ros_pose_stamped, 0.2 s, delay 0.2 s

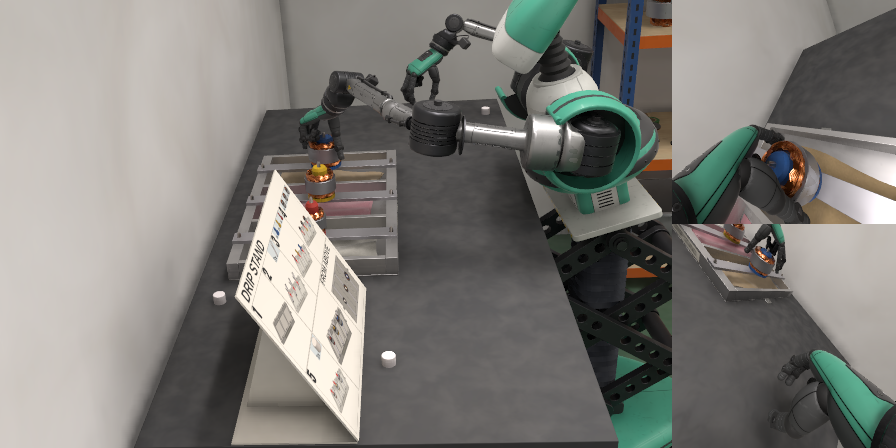R 319 -547 85, 2 -2 -100, 95 30 1, 42, tips 15 18 124, 23 76 126, 6 76 125, -10 40 66, -21 39 60. L 598 -210 93, 3 -1 -100, -69 72 -3, 96, tips 15 13 123, 23 -106 124, 7 -107 125, -10 -41 66, -21 -40 59. Base. Camera 539 1632 845, 2 -89 -46, -100 1 -7
right_pose: {position: {x: 0.3188, y: -0.5466, z: 0.0854}, orientation: {x: 0.592, y: 0.806, z: -0.002, w: 0.011}}
right_gripper: {position: 0.0422}
right_thumb: {thumb_x: 0.0152, thumb_y: 0.0184, thumb_z: 0.1241}
right_index: {index_x: 0.0235, index_y: 0.0756, index_z: 0.1256}
right_middle: {middle_x: 0.0063, middle_y: 0.0756, middle_z: 0.1252}
right_ring: {ring_x: -0.0097, ring_y: 0.0402, ring_z: 0.0660}
right_little: {little_x: -0.0215, little_y: 0.0392, little_z: 0.0598}
left_pose: {position: {x: 0.5981, y: -0.2096, z: 0.0926}, orientation: {x: -0.371, y: 0.928, z: -0.009, w: 0.014}}
left_gripper: {position: 0.0960}
left_thumb: {thumb_x: 0.0147, thumb_y: 0.0127, thumb_z: 0.1228}
left_index: {index_x: 0.0234, index_y: -0.1063, index_z: 0.1241}
left_middle: {middle_x: 0.0066, middle_y: -0.1065, middle_z: 0.1250}
left_ring: {ring_x: -0.0096, ring_y: -0.0405, ring_z: 0.0661}
left_little: {little_x: -0.0211, little_y: -0.0396, little_z: 0.0591}
base: {forward: 0.0000, left: 0.0000, turn_left: 0.000}

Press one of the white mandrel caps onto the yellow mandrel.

right_pose: {position: {x: 0.3186, y: -0.5464, z: 0.0856}, orientation: {x: 0.592, y: 0.806, z: -0.002, w: 0.011}}
right_gripper: {position: 0.0424}
right_thumb: {thumb_x: 0.0154, thumb_y: 0.0187, thumb_z: 0.1243}
right_index: {index_x: 0.0235, index_y: 0.0758, index_z: 0.1256}
right_middle: {middle_x: 0.0062, middle_y: 0.0758, middle_z: 0.1252}
right_ring: {ring_x: -0.0103, ring_y: 0.0402, ring_z: 0.0660}
right_little: {little_x: -0.0208, little_y: 0.0392, little_z: 0.0597}
left_pose: {position: {x: 0.5964, y: -0.2080, z: 0.1489}, orientation: {x: -0.371, y: 0.928, z: -0.009, w: 0.014}}
left_thumb: {thumb_x: 0.0147, thumb_y: 0.0117, thumb_z: 0.1228}
left_index: {index_x: 0.0235, index_y: -0.1053, index_z: 0.1241}
left_middle: {middle_x: 0.0066, middle_y: -0.1055, middle_z: 0.1250}
left_ring: {ring_x: -0.0097, ring_y: -0.0406, ring_z: 0.0659}
left_little: {little_x: -0.0216, little_y: -0.0396, little_z: 0.0584}
